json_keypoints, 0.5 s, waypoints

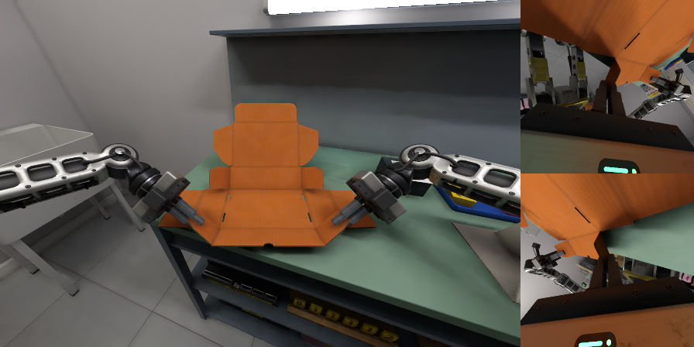R 394 -183 920, -25 74 -63, -46 -66 -59, 5. L 394 145 920, -27 -73 -62, 44 -67 60, 5. Base. Head 0 34. Camera 128 0 1240, 82 0 -57, 0 -100 0
{"right": {"points": [424.1, -271.8, 995.2, 399.3, -174.9, 927.6, 387.8, -191.5, 912.7]}, "left": {"points": [426.3, 233.5, 995.1, 399.8, 137.1, 927.6, 388.8, 153.8, 912.7]}, "base": [0.0, 0.0, 0.000], "head": [-0.002, 0.602]}

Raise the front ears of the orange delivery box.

{"right": {"points": [416.7, -299.8, 970.0, 415.9, -193.7, 912.9, 397.8, -199.4, 906.2]}, "left": {"points": [418.5, 262.4, 969.1, 416.2, 156.5, 911.8, 398.3, 162.5, 905.0]}, "head": [0.000, 0.599]}
